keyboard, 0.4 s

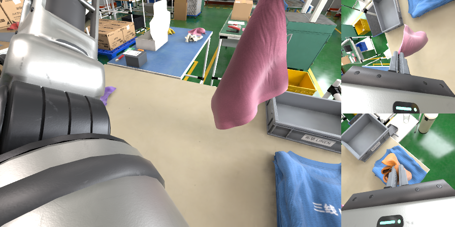R 425 188 102, 56 79 25, 52 -10 -85, 6. L 173 20 336, 42 85 31, -70 52 -49, 4. Base. Head 54 43. Camera 531, 0 68 73, 100 0 0

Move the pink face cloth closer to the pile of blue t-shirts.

R> x1 L> z2 B 15 2 13.4
